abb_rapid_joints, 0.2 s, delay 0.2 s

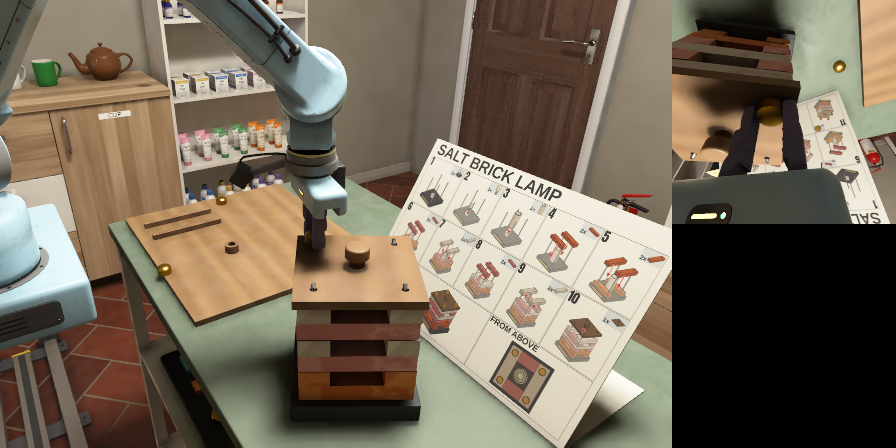R joints 58 34 28 105 -35 53 -20, 451 -303 208, 0 0 -100, 22 97 0, 25. Torso joints 575. Base. Camera 119 -842 544, 51 73 -46, 83 -56 2
MoveAbsJ [57.7,34.4,27.7,105.3,-35.5,53.2,-20.0], vmax, fine, tool0;
g_MoveTo 24.7;
Set_torso [574.8];
Set_base [0.0,0.0,0.0];

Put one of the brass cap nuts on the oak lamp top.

MoveAbsJ [48.9,33.8,15.3,102.8,-25.7,52.7,24.6], vmax, fine, tool0;
g_MoveTo 15.1;
Set_base [0.0,-0.1,0.0];
